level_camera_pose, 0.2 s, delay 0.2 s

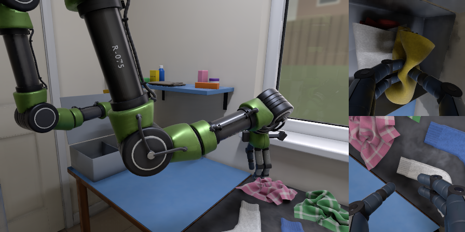R 261 315 636, 6 100 6, 8 6 -100, 36, tips 0 -27 145, 12 25 147, -12 26 147. L -164 337 1146, 36 83 42, 58 -55 60, 4, tips 0 10 142, 12 -11 145, -12 -12 145. Base. Camera 467, 0 22 98, 100 -1 0
R565579409506600506508506400036t500500500i500500500m500500500 L459584536536583542558445560004t500500500i500500500m500500500 B500500500

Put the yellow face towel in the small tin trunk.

Ri500501500 L454591530533586538560449562000t500479488i500520491m500520491
